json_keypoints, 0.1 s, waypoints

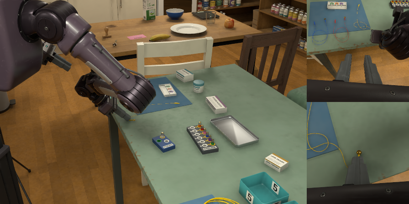R 354 -303 16, 26 -66 -71, -93 -37 0, 0. L 369 -57 205, 29 -71 -64, -93 -37 0, 22. Camera -760 -753 731, 84 26 -48, 28 -96 -2
{"right": {"points": [322.0, -224.0, 101.0, 363.0, -299.1, 16.2, 344.5, -306.6, 16.3]}, "left": {"points": [334.3, 29.3, 281.2, 349.1, -64.5, 204.7, 388.5, -48.5, 204.6]}}

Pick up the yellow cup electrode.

{"right": {"points": [321.5, -224.4, 101.2, 368.1, -296.7, 16.1, 338.4, -308.6, 16.0]}, "left": {"points": [333.4, 28.5, 280.6, 347.6, -65.6, 204.3, 388.0, -49.4, 204.3]}}
